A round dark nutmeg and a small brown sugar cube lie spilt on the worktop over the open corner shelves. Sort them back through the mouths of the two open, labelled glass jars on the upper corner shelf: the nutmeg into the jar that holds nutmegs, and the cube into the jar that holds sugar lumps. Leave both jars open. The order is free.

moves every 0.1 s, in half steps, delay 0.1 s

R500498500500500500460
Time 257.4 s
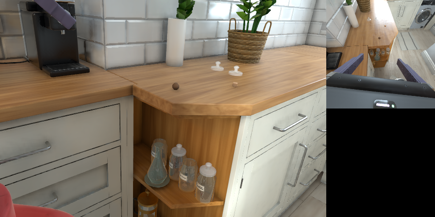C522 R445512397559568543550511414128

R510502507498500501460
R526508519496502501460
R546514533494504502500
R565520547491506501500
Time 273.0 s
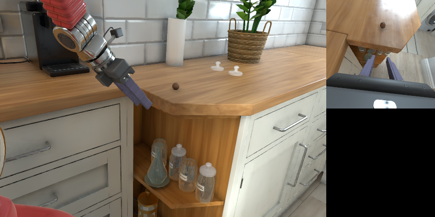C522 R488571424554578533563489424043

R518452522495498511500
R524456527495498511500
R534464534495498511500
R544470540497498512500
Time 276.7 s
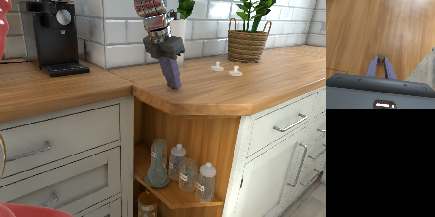C522 R512564449530591530568502427023

R471484484507510500500
R467486482507510500500
R465484478510512500500
R464486477510514500500
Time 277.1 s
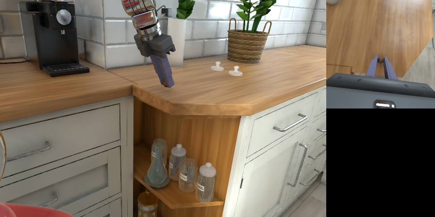C522 R506561445532589532563506422023

R460488475510514500500
R459490473510514500500
R460492475511512502500
R463498475511512502500
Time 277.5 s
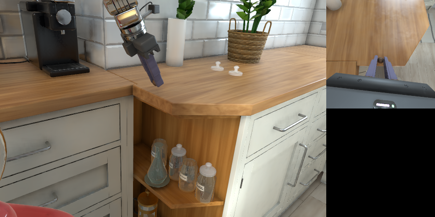C522 R497559439536586536554512417023

R465502478511512502500
R468506479511512502500
R470510482511512502500
R470514482511512502500
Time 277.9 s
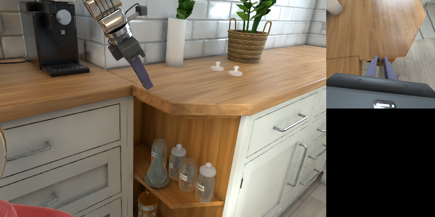C522 R489560435538583540546520414023

R474520484511514505500
R477524485511514505500
R481526487511512505500
R483528490512512503500
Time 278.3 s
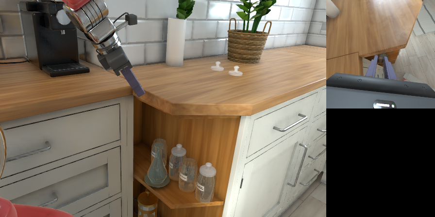C522 R484565431540581543537528412023

R485532493512512503500
R488536494511512505500
R490538497512512506500
R493540500512512506500
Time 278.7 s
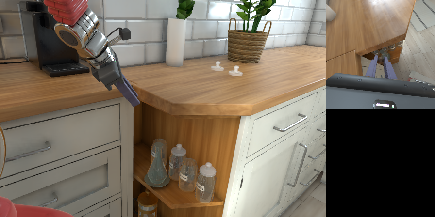C522 R481573430541579546528537411023

R497542502512512506500
R498542504511512509500
R500542507511512509500
R503544510513512508500
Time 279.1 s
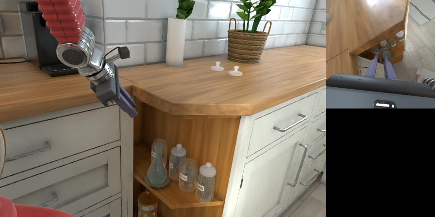C522 R480582430541577548518545413023

R505546514514512509500
R506548515514512509500
R507550520515510511500
R507554527517510513500
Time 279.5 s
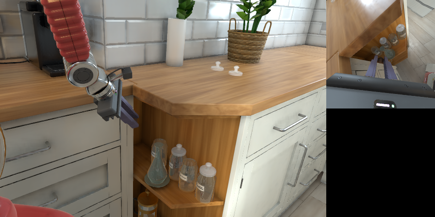C522 R481593433541575552507554416023

R510558535518512514500
R513564542520514515500
R515568556524514517500
R519570570526514519500
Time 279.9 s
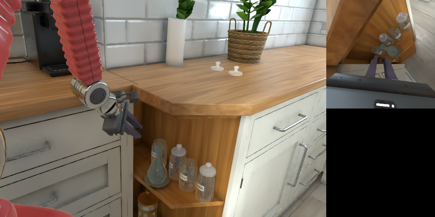C522 R484607442539572558493565424023

R523564580524512520500
R524554581520512518500
R521536571517510513500
R516522550511506509500
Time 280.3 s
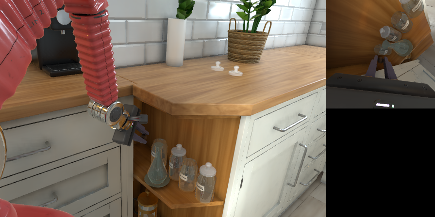C522 R489621458535567565477574437023

R509508526
R503500508503500500500
hold
hold
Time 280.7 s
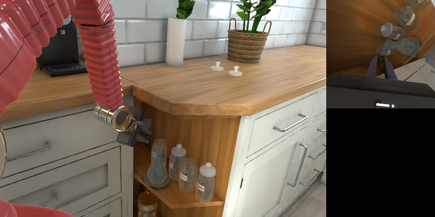C522 R490623463535565567474576440023

R500496500
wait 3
R508508511503502500500
R516520526504504502500
R523526535504504502500
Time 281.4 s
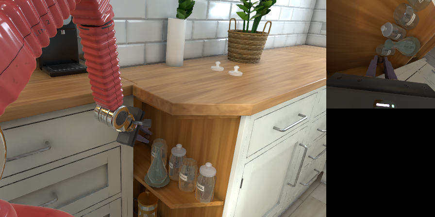C522 R491624464535565568474576441023

R528522539504504499500
R528516536
R528510532503502500500
R527504530501502502500
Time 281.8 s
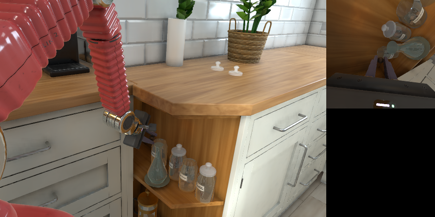C522 R497629472537563568472578444023

R524502527
R520500520
R516498516500500500510
R509498509500500500508
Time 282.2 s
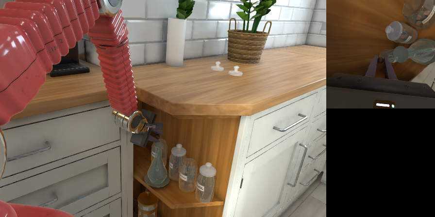C522 R502631478537563568471578444023

hold
hold
hold
hold
hold
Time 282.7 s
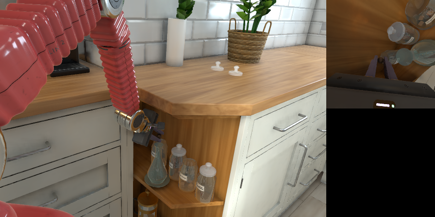C522 R503631479537563568471578444023

hold
hold
hold
hold
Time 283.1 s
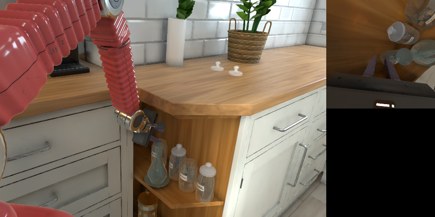C522 R503631479537563568471578444031

hold
hold
hold
R489498488500502500500
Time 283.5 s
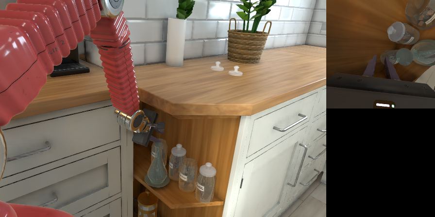C522 R503631479537563568471578444031

R479496478
R475494471501500502500
R474494467
R470494465503500500500
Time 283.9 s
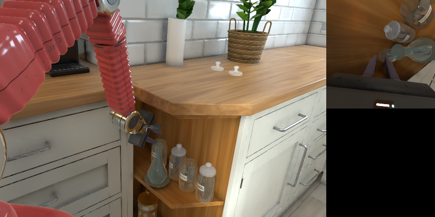C522 R499630475537563568470578445031

R468492462
R466490453
R463486445501500502540
R462484436500500500540
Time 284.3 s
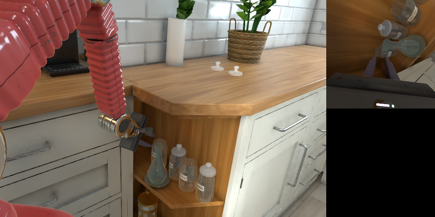C522 R492629467537562569470578446031

R463480428499500498540
R470480423497500500540
R476478426497500500540
R484482440497500500540
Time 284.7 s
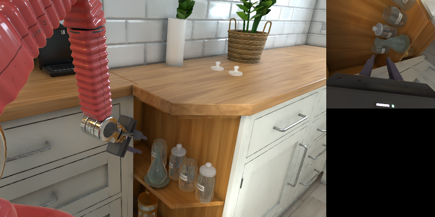C522 R485626452537563569470578445049

R490488458497500500540
R496494481500500500540
R500496493500500500540
R502498499500500500540
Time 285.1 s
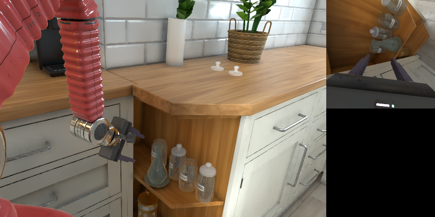C522 R482623442537563568470578444085

R500498500500500500534
R500498500
hold
hold
